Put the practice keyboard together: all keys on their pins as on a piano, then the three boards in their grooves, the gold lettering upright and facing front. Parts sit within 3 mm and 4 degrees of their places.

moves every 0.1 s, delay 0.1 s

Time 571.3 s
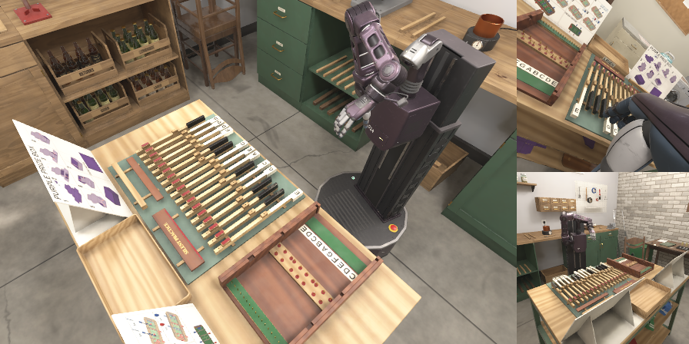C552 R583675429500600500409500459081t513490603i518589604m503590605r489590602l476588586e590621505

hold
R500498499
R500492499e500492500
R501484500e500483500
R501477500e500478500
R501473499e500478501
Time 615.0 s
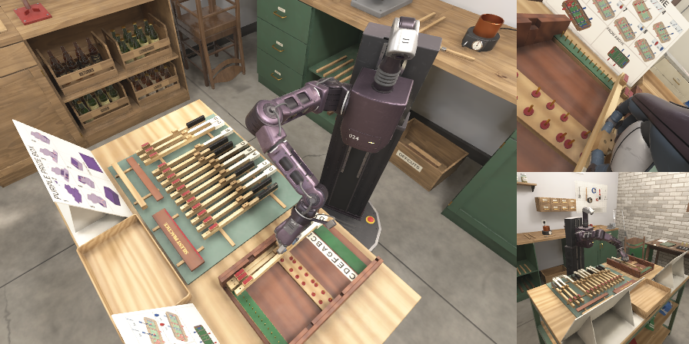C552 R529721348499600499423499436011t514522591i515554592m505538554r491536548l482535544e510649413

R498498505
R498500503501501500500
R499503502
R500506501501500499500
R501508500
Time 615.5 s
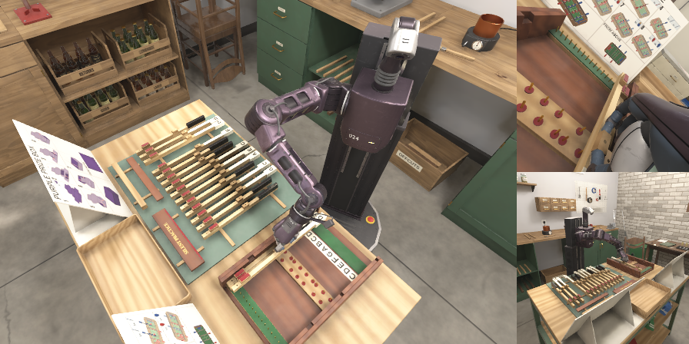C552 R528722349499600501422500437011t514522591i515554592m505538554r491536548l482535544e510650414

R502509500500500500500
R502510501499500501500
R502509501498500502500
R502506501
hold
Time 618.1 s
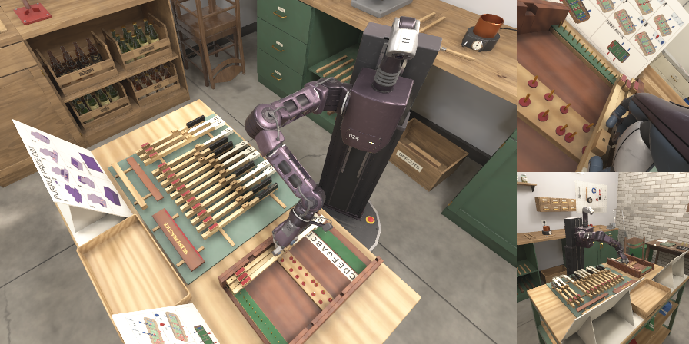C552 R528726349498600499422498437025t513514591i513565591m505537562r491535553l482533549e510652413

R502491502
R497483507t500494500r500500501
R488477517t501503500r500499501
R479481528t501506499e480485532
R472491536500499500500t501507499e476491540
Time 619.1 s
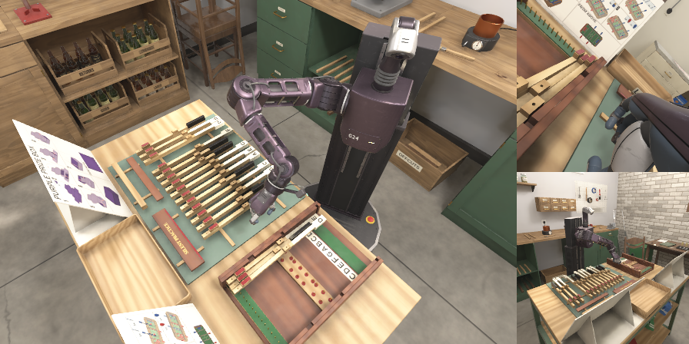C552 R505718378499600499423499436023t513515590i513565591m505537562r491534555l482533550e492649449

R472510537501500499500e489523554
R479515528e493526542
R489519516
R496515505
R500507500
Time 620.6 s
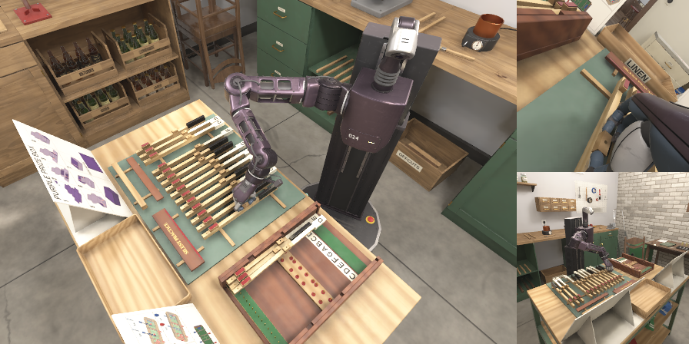C552 R495731390500600500423500436013t514520590i515555592m505537562r491534555l482533550e489661464

Rt500504500i500501500
Rt500501499i500498499
Rt500503499i501496498m500500498r500500498l501500498
Rt500502499m500500497
Rt501504499i501495498r500500497l501500498
R501498500i501495498m500500497l501500498
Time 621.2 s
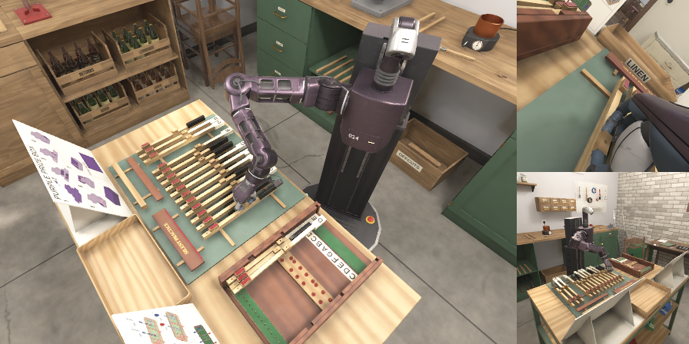C552 R495731390500600500423500436011t514522591i515554591m505537559r491534553l482533548e489661464

R501490500r500500498
R501480500m500500497r500500498l500500498
R502468498
R505462494500499501500t499503498m500500498r500500498l500500498
R513468480
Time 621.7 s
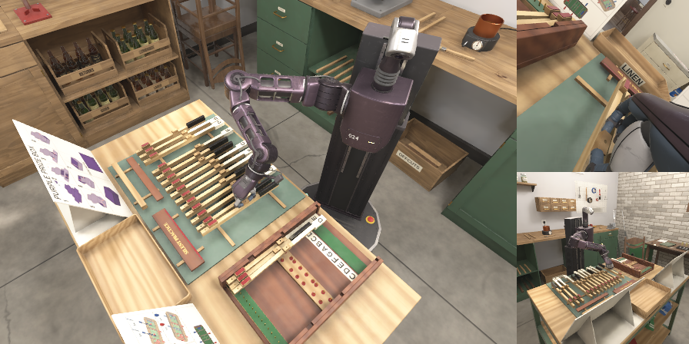C552 R496719389500600500424500435011t515522591i515555592m505537556r492534550l482533546e489657466

R522479466500500500500
R528489456
R531496453499500500500e513486444
R532499452e519482443
R531499452499500501500e524486444
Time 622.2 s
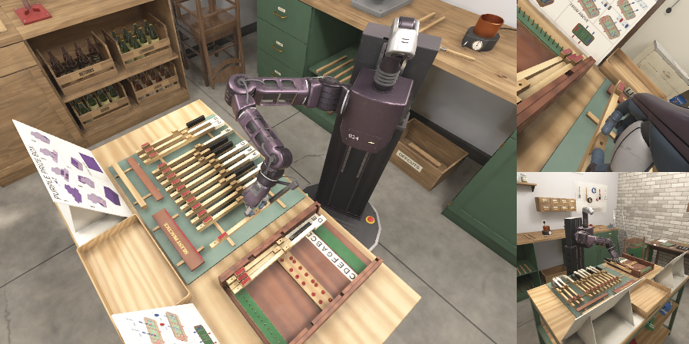C552 R510713367500600500424500435011t514523590i515555592m505537555r492534550l482533545e495649439

R531499452e526493448
R531501454e530492452
R528506458e530498457
R524512464e527506464
R516517477
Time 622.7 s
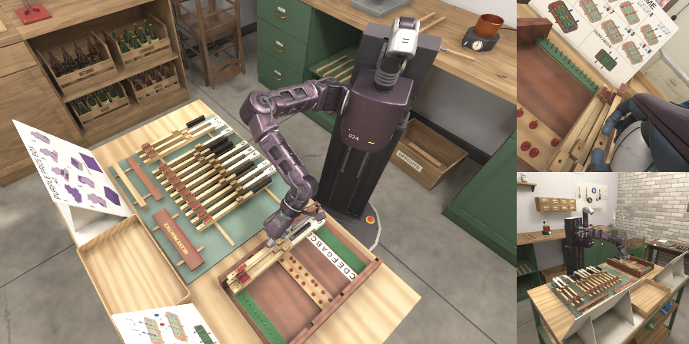C552 R525716343499600500424499436011t514523590i515555592m505537555r492534549l482533545e511647414

R507518490
R502512498
hold
R501500501
hold
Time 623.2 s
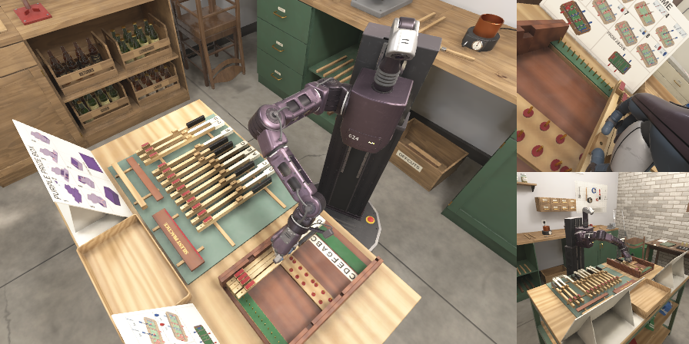C552 R526721341499600499424499435010t514523590i515555592m505537555r492534549l482533545e512651410

hold
R501499501498499500500
R501498501497499501500
R500498501497500501500
R500499501496500500500
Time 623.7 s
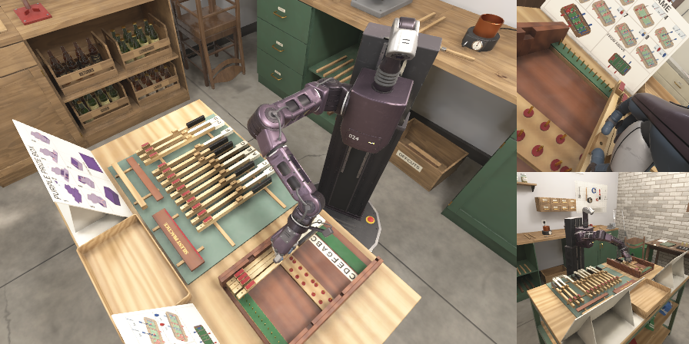C552 R526721341499600496424497435011t514523591i515555592m505537555r492534549l482533545e512651411

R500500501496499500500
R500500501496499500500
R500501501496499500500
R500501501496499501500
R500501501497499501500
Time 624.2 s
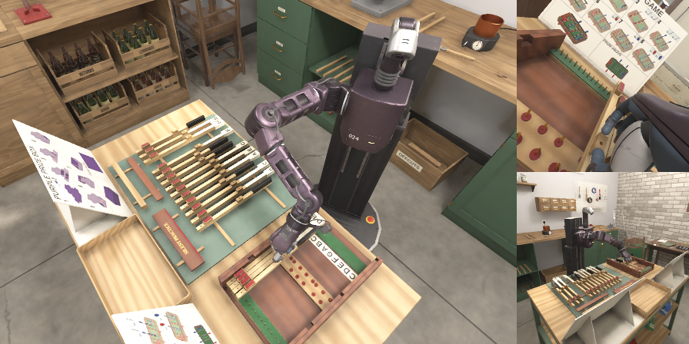C552 R526721341499599489425492434010t514523590i515555592m505537555r492534549l482533545e509652413

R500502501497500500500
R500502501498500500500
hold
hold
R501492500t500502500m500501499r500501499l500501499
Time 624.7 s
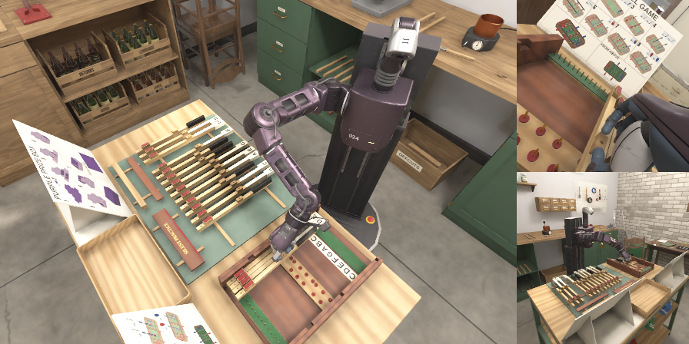C552 R525721341498599485426489434010t514523590i515555592m505537555r492534549l482533545e508652414

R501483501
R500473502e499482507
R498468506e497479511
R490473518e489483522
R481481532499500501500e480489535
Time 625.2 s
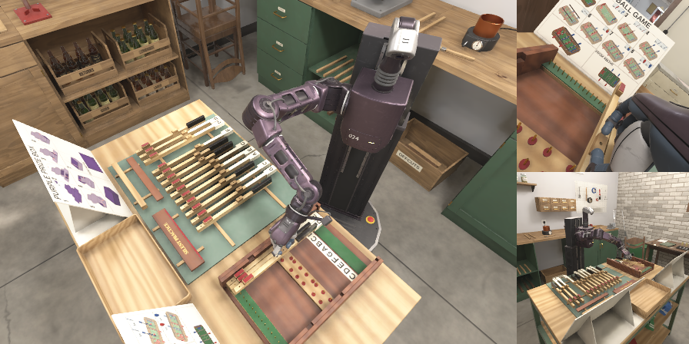C552 R523709344498599485426489434011t515522591i515554592m505538554r492534549l482534544e506645420

R475490542e475495544
R473496545498500500500e475501548
R472500546e476505553
R473500546499500501500e480509554
R473499546499501501500e484512557
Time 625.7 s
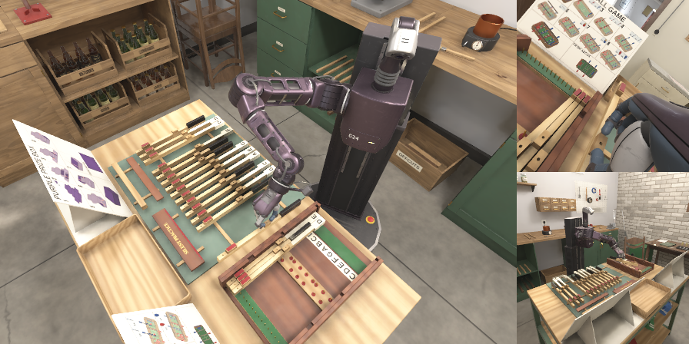C552 R510707365498598482426486434011t515522591i515554592m505538554r492534549l482534544e493645447

R473500545499501500500e487521561
R474505544499500500500e491530562
R476510539499500501500e496533556
R483520528e500528537
R491529515e500521519
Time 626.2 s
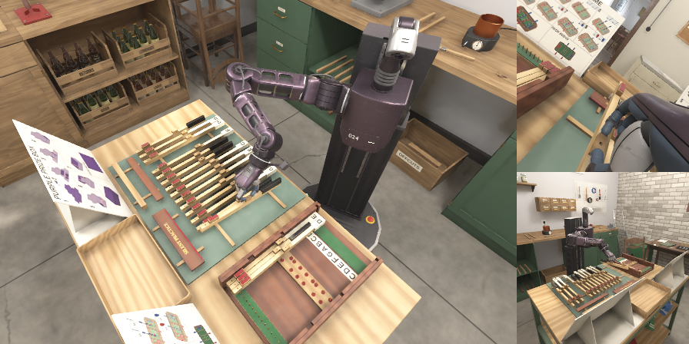C552 R495711389497598480425484435011t514522591i515554592m505538554r492534549l482534544e490659475

R497533506e500516503
R500533502e498511498
R501530500e498510494
R501524499e498509495
R501518500t500504498i500495498r500501499l500501500e499507495
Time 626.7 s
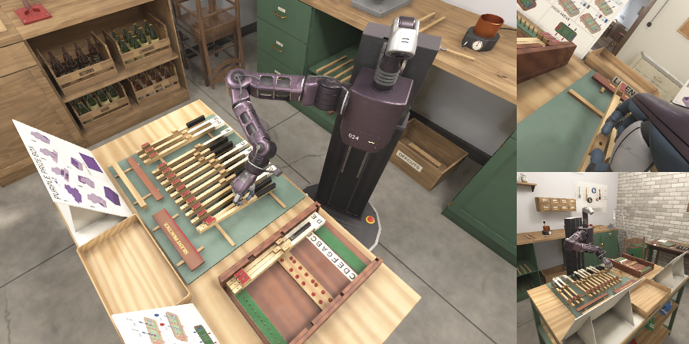C552 R494727390497598480426484435008t514524590i515551590m505538554r492534549l482534544e489666474

R501512500t500503499i500497500e500504497
R502507500t500500501i500498503m500499508r500499507l500499506e500502498
R501500500500500500500i499503503
Rt500502499i499500502m500499505r500499505l501499504
R500501499t500503498m500500498r500501498l501500498
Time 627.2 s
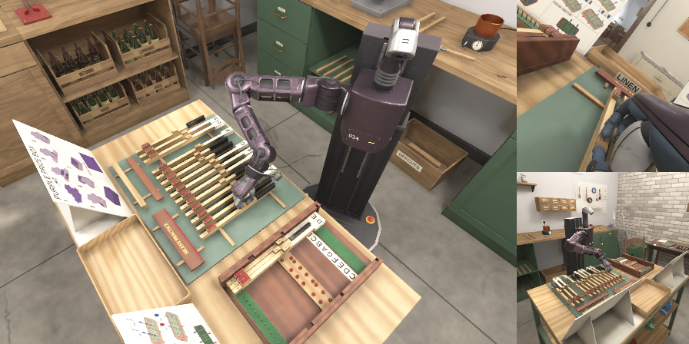C552 R494729390496598479426483435005t514525591i515549590m505536561r492534554l482533549e489667474

Rt500505498i500498500r500500497l501500498
Rl500500498
R501500499m500500497r500500498l500500498
Rr500500498
Rm500500497r500500498l500501498
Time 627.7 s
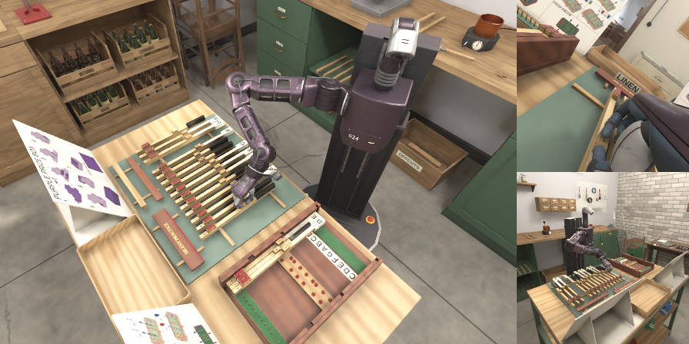C552 R494729390496598479426483435005t514526590i515549590m506537555r492534550l482534545e489667474

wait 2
Rt500502499i500499500
R501501500t500499500i500499500m500500501l500499501
Rt500498500i500502500
Rt500495501i500505500
Rt499490500i498512501m500500502r500500502l500500501
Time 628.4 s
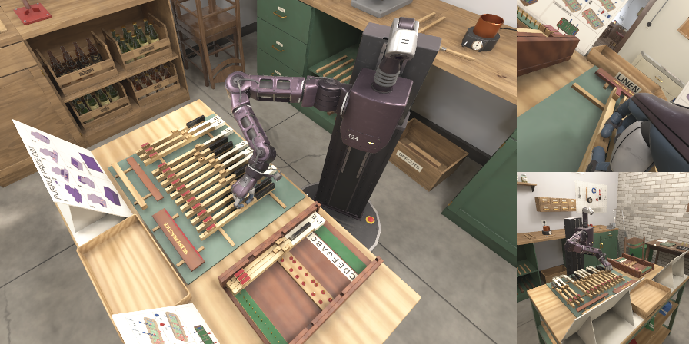C552 R494729390496598479426483435010t514522591i516552589m506536556r492534550l482533545e489667474

Rt499491500i497516501m500500504l500500501
Ri497516502m500500505l501499502
Rm500500504r500500502l501499502
Ri500501501
Ri500496500m500500502r500500502l500500501
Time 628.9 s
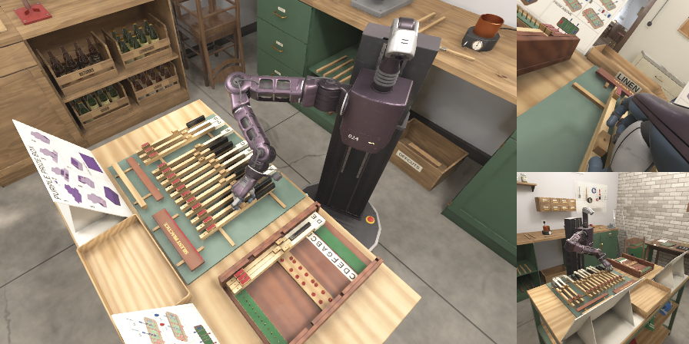C552 R494730390496598479426483435025t513514591i513569591m506536561r492534553l483532548e489667474

Rr500500502l500500501
Rl500500501
R500497499i500499500r500500502
R500491499501500500500l500500501
R500490500503500500500
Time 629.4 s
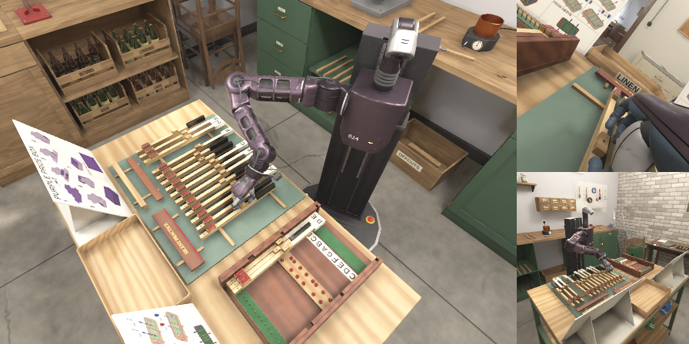C552 R493728390496598480426484435023t513514591i513565591m506536563r492533555l482532549e489666474

R500495500506500499500l500501501
R500499499507501498500
R500500498507501499500
R500500499507500499500
R500499499507500499500
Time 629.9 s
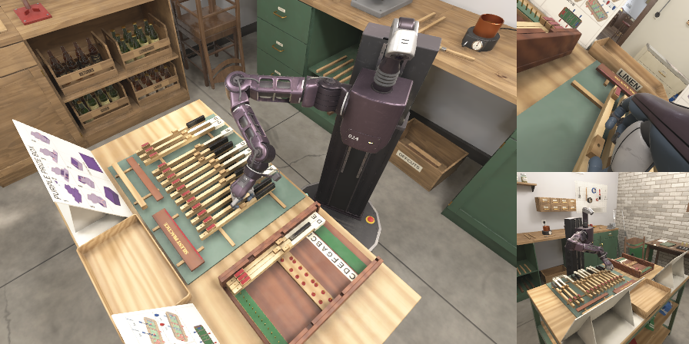C552 R493727390499600493425494434023t513514591i513564591m506536563r492533556l482533550e489664470

R500499499507501499500
R500499499506501499500
R500500499504500499500
R500500500
hold
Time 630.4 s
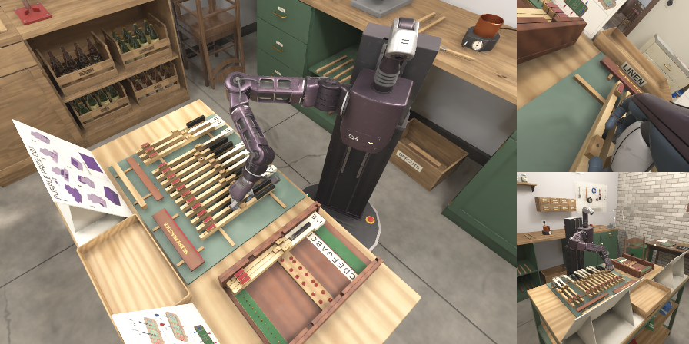C552 R493727390500600500424500435023t513514591i513564591m506536563r492533556l482533550e489663467

hold
R502503500t501504500i501495500
R502507501
R501509501i500495500
R501507500t500502500i500495500
R501504500i501495500
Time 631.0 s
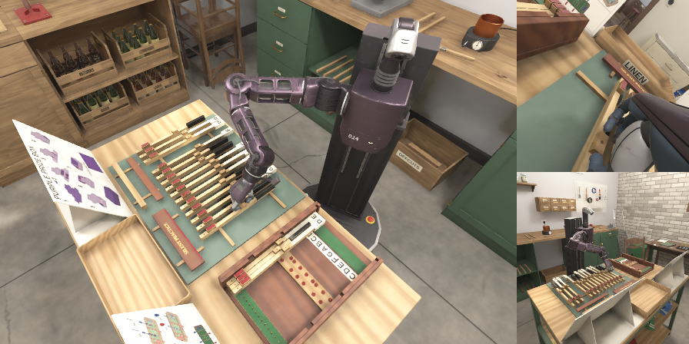C552 R493730390500600500424500435017t514518591i514559591m506536563r492533556l482533550e489664466

R501501500t500503500i501495500
Rt500504500i500495500
Ri500499500
Rt500501499i500498499
Rt500503498i501496498m500500498r500500498l500500498
Rm500500497
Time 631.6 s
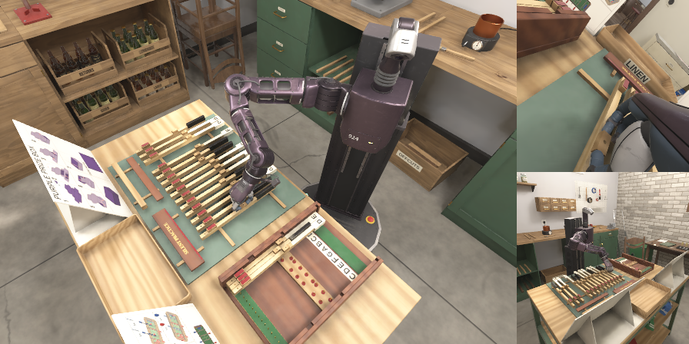C552 R493731390500600500424500435011t514522590i515554592m506536561r492534555l482533549e489664466

Rt501504499i501495498r500500497
R501498500m500500497l501500498
R501490500t500503499m500500497r500500498
R501479499r500500498l500500498
R503468497m500500497r500500498l500500498e501488503
R506462493e501484499
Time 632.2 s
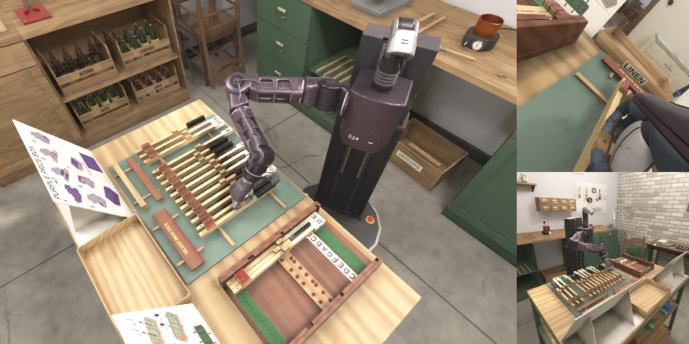C552 R493725390500600500424500435011t514522591i515554592m506536557r492533551l482533546e489661467

R515469479r499501498l500501498
R524481465m500501499
R529491456e508483446
R532496453e514480441
R533498452500501501500r500501499e519485440
